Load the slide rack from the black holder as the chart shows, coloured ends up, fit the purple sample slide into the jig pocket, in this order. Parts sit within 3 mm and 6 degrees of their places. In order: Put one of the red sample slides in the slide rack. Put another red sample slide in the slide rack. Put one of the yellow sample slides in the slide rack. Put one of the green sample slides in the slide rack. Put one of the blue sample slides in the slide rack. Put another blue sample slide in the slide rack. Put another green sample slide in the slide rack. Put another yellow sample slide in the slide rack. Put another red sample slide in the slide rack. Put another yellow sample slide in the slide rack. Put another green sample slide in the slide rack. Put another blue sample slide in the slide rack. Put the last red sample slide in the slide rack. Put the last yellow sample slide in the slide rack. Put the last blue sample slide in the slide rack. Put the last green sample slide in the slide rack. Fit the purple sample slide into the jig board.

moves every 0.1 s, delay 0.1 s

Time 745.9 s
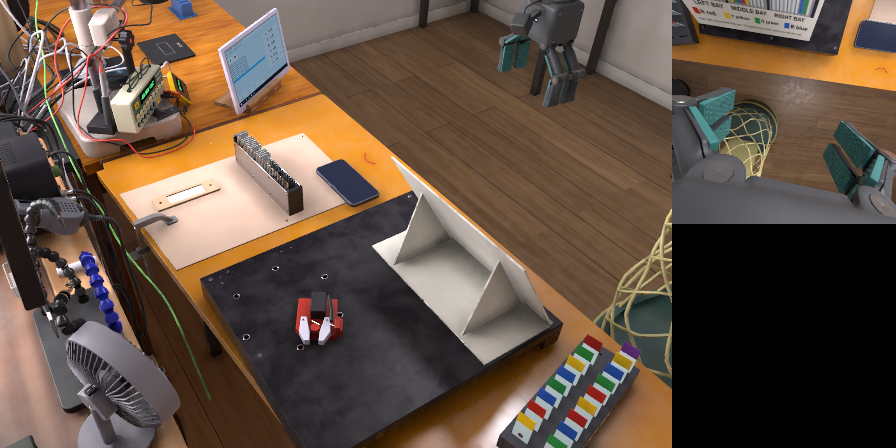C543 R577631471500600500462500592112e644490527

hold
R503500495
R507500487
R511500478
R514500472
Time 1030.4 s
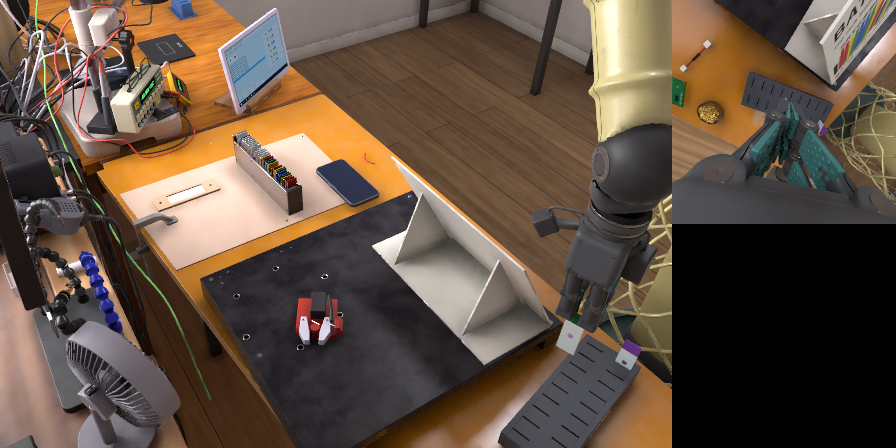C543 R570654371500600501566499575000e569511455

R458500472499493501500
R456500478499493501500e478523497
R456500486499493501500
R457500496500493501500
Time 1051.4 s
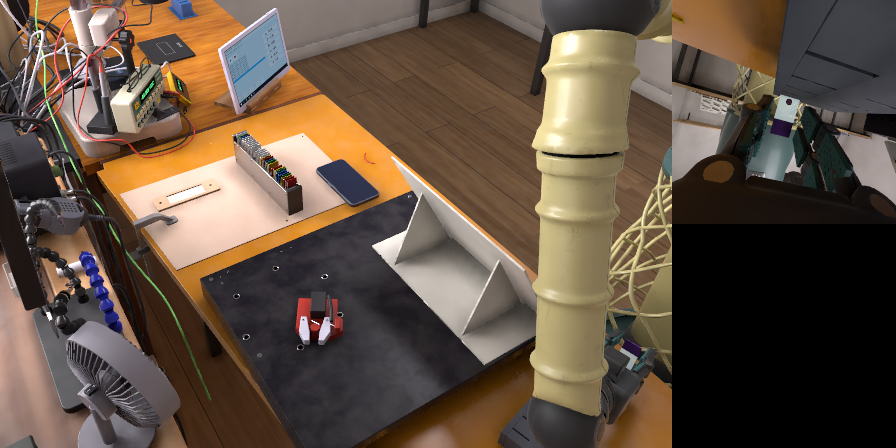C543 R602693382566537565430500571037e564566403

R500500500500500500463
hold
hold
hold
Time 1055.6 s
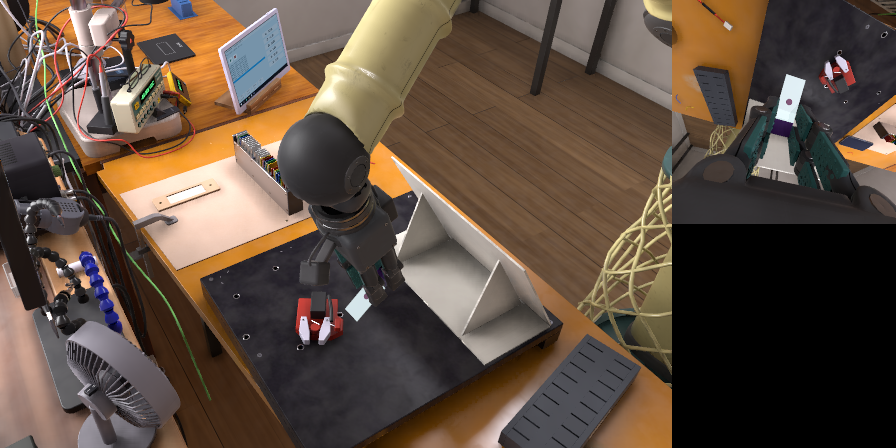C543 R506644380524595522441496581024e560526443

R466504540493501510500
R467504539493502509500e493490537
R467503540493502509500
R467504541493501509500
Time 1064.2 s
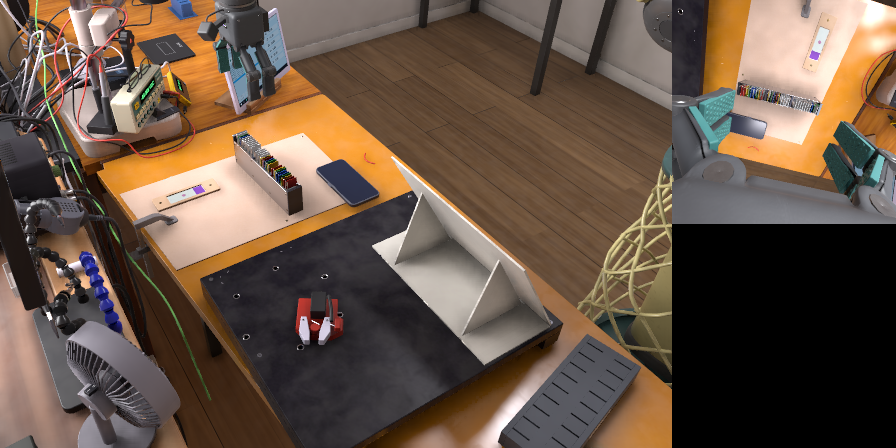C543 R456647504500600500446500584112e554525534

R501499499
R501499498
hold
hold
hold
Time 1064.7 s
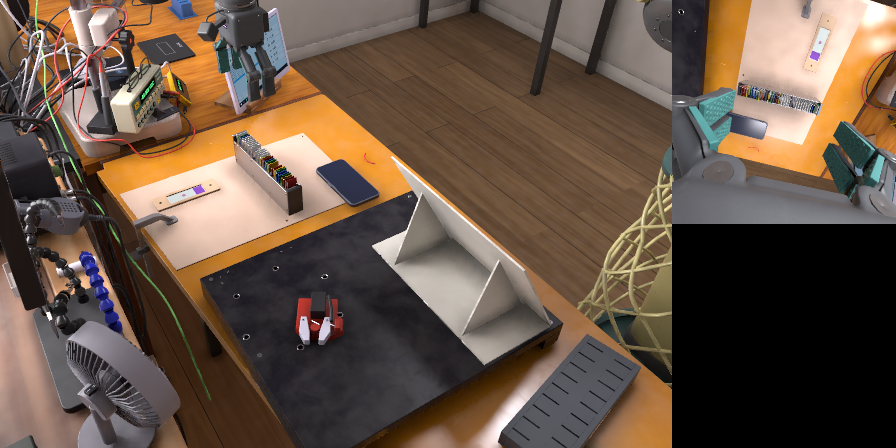C543 R456646504500600500446500584112e554525534

hold
hold
hold
hold
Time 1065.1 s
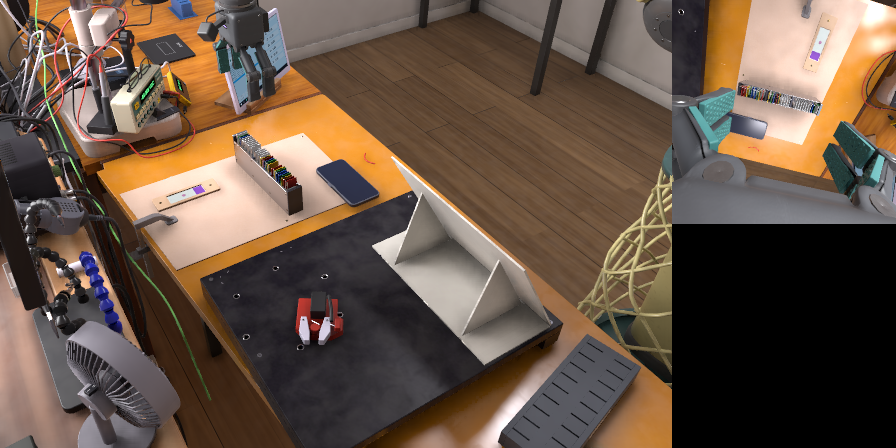C543 R456647504500600500446500584112e554525534

hold
hold
hold
hold
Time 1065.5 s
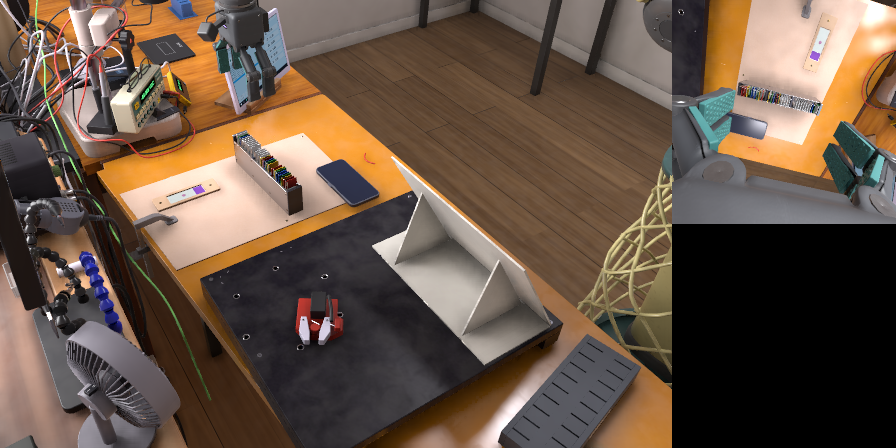C543 R456647504500600500446500584112e554525534

done
